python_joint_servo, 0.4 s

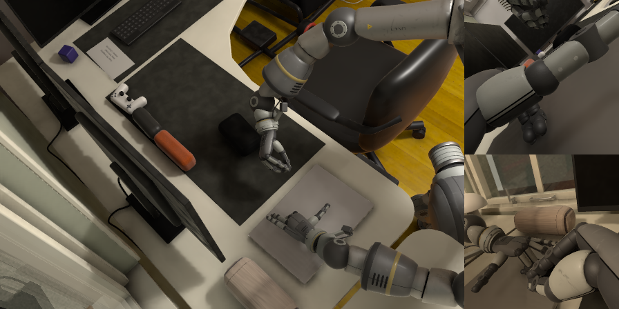R joints 112 26 -140 51 -155 -67 -67, 690 -103 113, -56 61 -56, 67 73 12, 0, tips 12 35 104, 18 42 106, 3 41 105, -10 42 102, -23 44 92. L joints 51 21 -38 79 76 -27 -52, 701 18 8, 33 -39 -86, -55 67 -51, 0, tips 104 -16 34, 18 -25 77, 5 -25 77, -14 -91 103, -35 -102 73. Torso joints 140. Camera 686 522 1252, 11 -52 -85, -98 8 -18
right.servo_j([1.960, 0.446, -2.436, 0.894, -2.701, -1.162, -1.171])
right.gripper.move(0.000)
right.move_thumb(0.012, 0.035, 0.104)
right.move_index(0.018, 0.042, 0.106)
right.move_middle(0.003, 0.041, 0.105)
right.move_ring(-0.010, 0.042, 0.102)
right.move_little(-0.023, 0.044, 0.092)
left.servo_j([0.886, 0.369, -0.664, 1.382, 1.322, -0.463, -0.903])
left.gripper.move(0.000)
left.move_thumb(0.104, -0.016, 0.034)
left.move_index(0.018, -0.025, 0.077)
left.move_middle(0.005, -0.025, 0.077)
left.move_ring(-0.014, -0.091, 0.103)
left.move_little(-0.035, -0.102, 0.073)
torso.move(0.140)

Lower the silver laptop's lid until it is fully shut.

right.servo_j([1.961, 0.443, -2.435, 0.885, -2.701, -1.167, -1.166])
right.move_thumb(0.013, 0.039, 0.103)
right.move_index(0.018, 0.040, 0.105)
left.servo_j([0.879, 0.358, -0.668, 1.344, 1.381, -0.450, -0.980])
left.gripper.move(0.005)
left.move_index(0.017, -0.034, 0.086)
left.move_middle(0.004, -0.034, 0.087)
torso.move(0.138)
